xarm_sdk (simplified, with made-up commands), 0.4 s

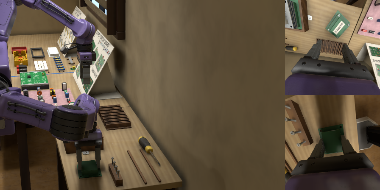R 369 -195 794, -2 -24 -97, -100 9 0, 54. L 436 225 975, 0 0 -100, 2 100 0, 68. Base. Camera 120 -1618 1591, 28 90 -35, 96 -29 2
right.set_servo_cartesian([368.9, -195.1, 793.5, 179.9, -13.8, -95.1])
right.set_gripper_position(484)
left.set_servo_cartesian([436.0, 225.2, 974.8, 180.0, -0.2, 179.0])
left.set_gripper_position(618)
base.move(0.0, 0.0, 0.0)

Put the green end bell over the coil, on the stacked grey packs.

right.set_servo_cartesian([371.2, -156.8, 866.6, 180.8, -11.2, -118.8])
right.set_gripper_position(394)
left.set_servo_cartesian([436.0, 225.3, 974.7, 180.0, -0.2, 179.0])
